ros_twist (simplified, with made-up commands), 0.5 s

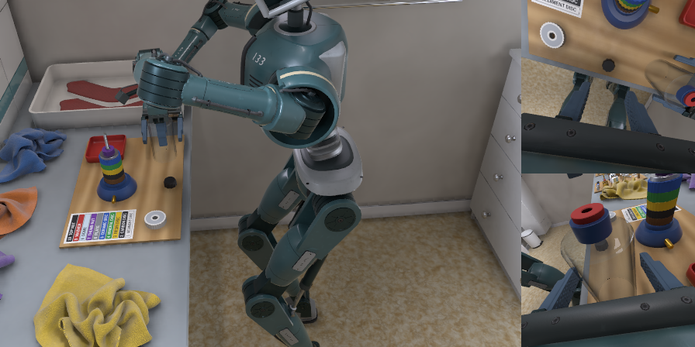R 395 -114 77, 0 94 -35, 100 0 0, 90. L 375 23 180, 0 0 -100, 6 -100 0, 52. Base. Camera 212 1245 1003, -6 -78 -62, -100 9 -2

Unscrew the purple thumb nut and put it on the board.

right_twist: {linear: {x: 0.017, y: -0.116, z: 0.042}, angular: {x: 0.00, y: 0.00, z: 0.00}}
right_gripper: {position: 0.090}
left_twist: {linear: {x: 0.034, y: -0.002, z: 0.070}, angular: {x: 0.00, y: 0.01, z: -1.92}}
left_gripper: {position: 0.056}
cmd_vel: {linear: {x: 0.000, y: 0.000}, angular: {z: 0.000}}
